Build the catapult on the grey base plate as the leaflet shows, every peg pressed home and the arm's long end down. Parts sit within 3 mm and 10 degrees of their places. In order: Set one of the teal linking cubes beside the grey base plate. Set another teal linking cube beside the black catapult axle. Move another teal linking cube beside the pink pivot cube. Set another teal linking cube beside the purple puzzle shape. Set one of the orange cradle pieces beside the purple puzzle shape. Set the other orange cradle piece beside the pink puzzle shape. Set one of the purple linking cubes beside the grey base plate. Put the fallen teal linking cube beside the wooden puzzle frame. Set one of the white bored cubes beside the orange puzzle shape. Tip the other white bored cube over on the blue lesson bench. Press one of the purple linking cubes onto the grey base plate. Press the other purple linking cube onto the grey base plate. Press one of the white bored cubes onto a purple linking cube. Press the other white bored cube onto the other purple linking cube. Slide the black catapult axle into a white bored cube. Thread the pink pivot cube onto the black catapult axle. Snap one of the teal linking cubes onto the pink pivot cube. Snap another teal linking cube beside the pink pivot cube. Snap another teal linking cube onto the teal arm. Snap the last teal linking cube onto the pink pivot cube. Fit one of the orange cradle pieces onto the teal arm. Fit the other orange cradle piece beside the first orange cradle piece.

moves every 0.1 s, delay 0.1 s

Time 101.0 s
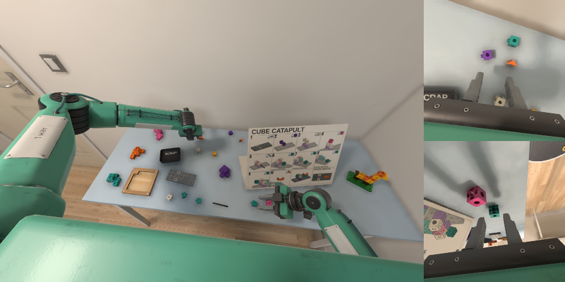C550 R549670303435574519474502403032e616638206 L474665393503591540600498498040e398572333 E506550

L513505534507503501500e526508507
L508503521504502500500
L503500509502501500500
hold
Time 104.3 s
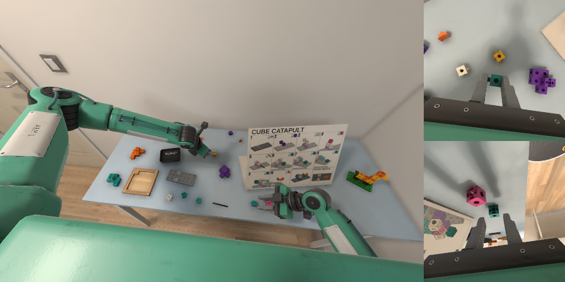C550 R548671303435574519475502403032e616639206 L492662359533590528566499425024e394567331 E506550

L512513438502526497500
L511517444502523497500
L509519453502519497500
L506520468502513497500
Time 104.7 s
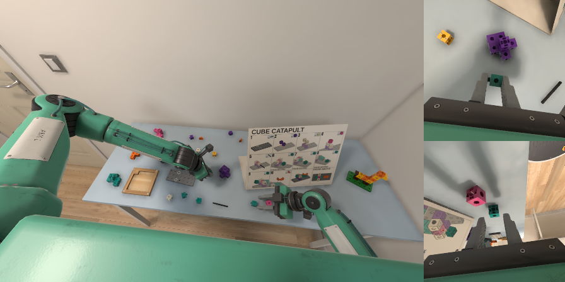C550 R548671304435574519474502403032e616639206 L498669334546588516535499406024e392571330 E506550

L503521484501506498500
L501515495
L500507499
hold
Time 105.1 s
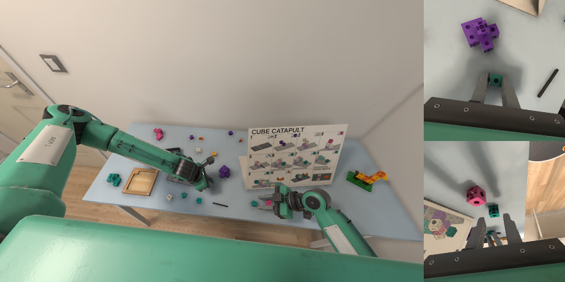C550 R548671304435574519474502403032e616639206 L499676328549586513526500404024e393579329 E506550

hold
hold
L499500500
L499502500
L499503499
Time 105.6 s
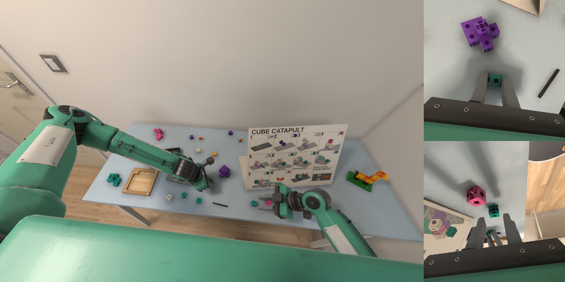C550 R548671304435574519474502403032e616639206 L499677328549586513527500404024e393579329 E506550

L500503499
L500503499
L500499499
hold
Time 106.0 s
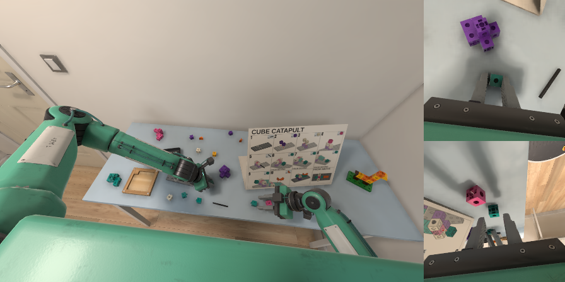C550 R549671304435574519474502403032e616639206 L499677328549586513527500404024e393580329 E506550

hold
hold
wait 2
L499499500500500500514
hold
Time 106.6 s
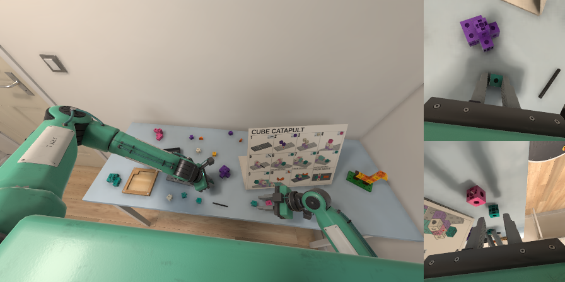C550 R548671304435574519474502403032e616639206 L499677328549586513527500404024e393580329 E506550

hold
hold
R497495500503498498500 L497494498
R491488502509493495500 L493483497
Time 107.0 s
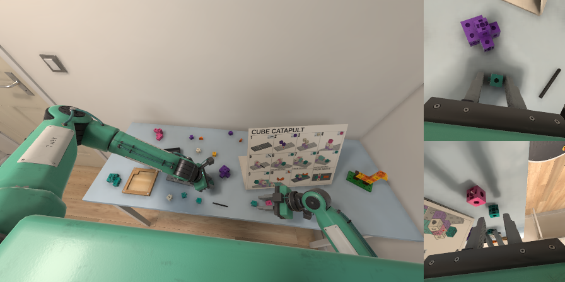C550 R548671304435574519474502403032e616639206 L499677328549586513527500404038e393580329 E506550

R485483504516488492500 L488470496500500501500
R479482506522484488500 L485460497500500503500
R476484507525481485500 L477462499498500507500
R475488508525480484500 L463472501496500513500
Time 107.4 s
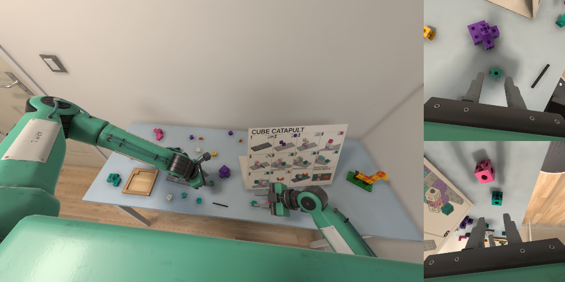C550 R543665306441577525492526404032e617639210 L494665327547587513527500404038e388569328 E506550

R475492508524479483500 L462489502496500514500
R474494508524479482500 L474509501497500510500
R474495508523479482500 L486517500498500506500
R475497508522479481500 L495509500
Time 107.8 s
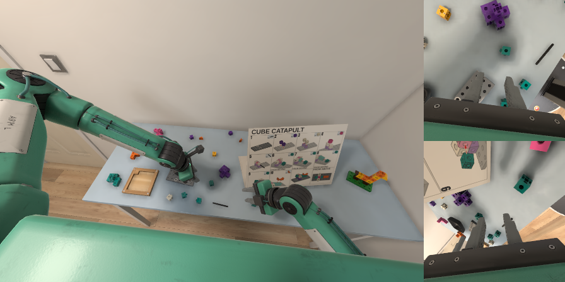C550 R532661310451579537532556423032e615642220 L481661328532594509527500404038e387554328 E506550

R475499508521479480500
R475500507520480479500
R475502507519480478500
R475503507519480477500
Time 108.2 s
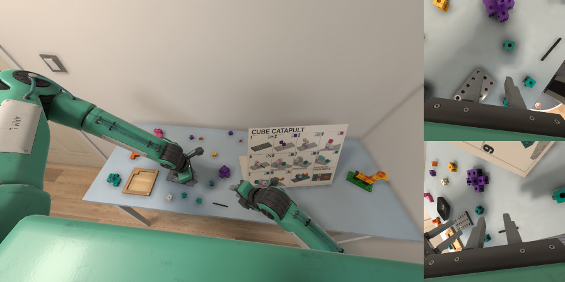C550 R520661313461579549569559459032e610645230 L479663328530595508527500404038e388555329 E506550

R475505508518480477500 L500500499
R475507508517480476500
R477509507515481476500
R478511506514482477500e487500529
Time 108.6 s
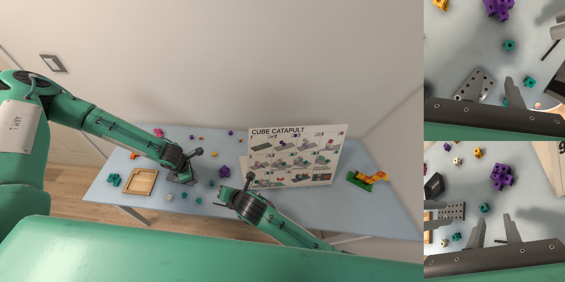C550 R510663317473575560594535499032e603647242 L479663328530595508527500404038e388555329 E506550

R482512505511485480500e489499525
R486512503508489485500e490500518
R491509501505494491500
R497504500502497496500
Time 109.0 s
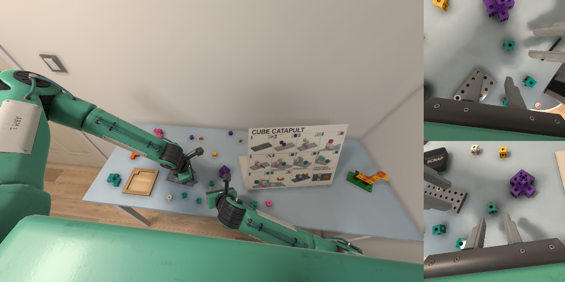C550 R501668320480571567597504524032e598648253 L479663328530595508527500404038e388555329 E506550

hold
hold
hold
hold
